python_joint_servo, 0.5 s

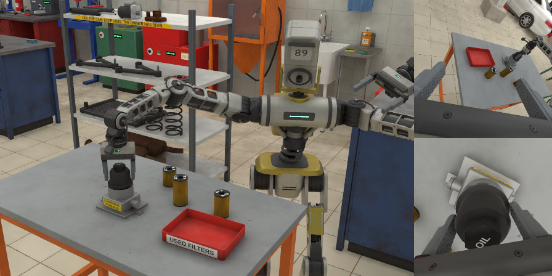R joints -42 119 13 49 -53 81 -39, 403 -637 121, 0 0 -100, 16 -99 0, 80. L joints 83 53 -23 106 -70 84 22, 407 172 428, 43 -81 -41, -75 -57 34, 110. Torso joints 372. Base. Camera 1784 -239 815, -93 -6 -36, -7 100 1
right.servo_j([-0.734, 2.071, 0.228, 0.861, -0.921, 1.422, -0.682])
right.gripper.move(0.080)
left.servo_j([1.449, 0.921, -0.396, 1.855, -1.226, 1.463, 0.388])
left.gripper.move(0.110)
torso.move(0.372)
base.move(0.000, 0.000, 0.000)

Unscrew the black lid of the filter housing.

right.servo_j([-0.712, 2.115, 0.105, 0.866, -0.810, 1.380, 0.483])
